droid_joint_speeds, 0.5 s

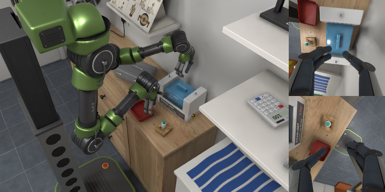R joints -11 -19 130 15 -77 156, 370 -140 198, -4 -3 -100, -81 -59 5, 55, tips 0 -37 145, 12 36 147, -12 36 147. L joints -32 33 77 -24 -82 -141, 623 -77 266, -6 -1 -100, 99 16 -6, 27, tips 0 23 146, 12 -21 146, -12 -21 146. Torso joints 761. Base. Camera -162 -921 1232, 38 60 -71, 84 -55 -2

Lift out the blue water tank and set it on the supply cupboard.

[0.00, 0.00, 0.00, 0.00, 0.00, 0.00, 0.56, 0.000, 0.000, 0.000, 0.000, 0.000, 0.000, 0.000, 0.000, 0.000, 0.01, -0.07, -0.36, -0.03, 0.40, 0.18, 0.79, 0.000, 0.000, 0.000, 0.000, 0.000, 0.000, 0.000, 0.000, 0.000, 0.000, 0.000, 0.000, 0.000]
